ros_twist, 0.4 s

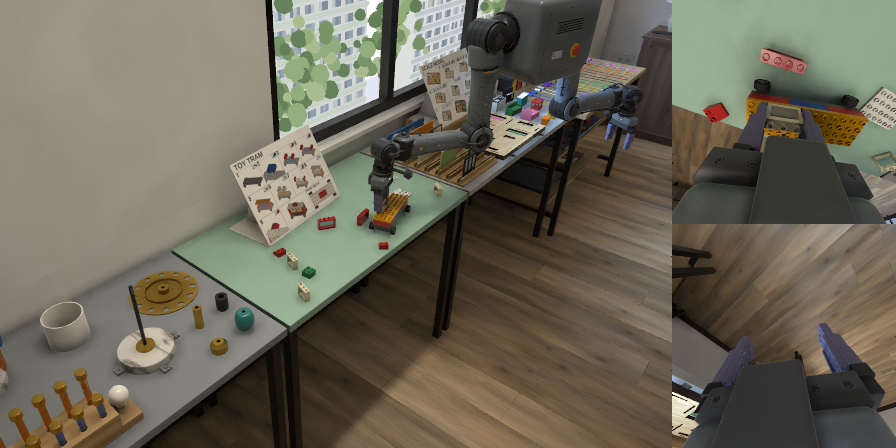R -56 -603 77, 0 0 -100, -97 26 0, 94. L 109 589 82, 0 0 -100, 50 -86 0, 47. Base. Camera -1162 1673 1080, 69 -48 -54, -57 -82 0

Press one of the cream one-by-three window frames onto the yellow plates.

right_twist: {linear: {x: 0.000, y: 0.000, z: 0.000}, angular: {x: 0.00, y: 0.00, z: 0.00}}
right_gripper: {position: 0.094}
left_twist: {linear: {x: -0.002, y: 0.001, z: 0.002}, angular: {x: 0.00, y: 0.00, z: 0.00}}
left_gripper: {position: 0.057}
cmd_vel: {linear: {x: 0.000, y: 0.000}, angular: {z: 0.000}}
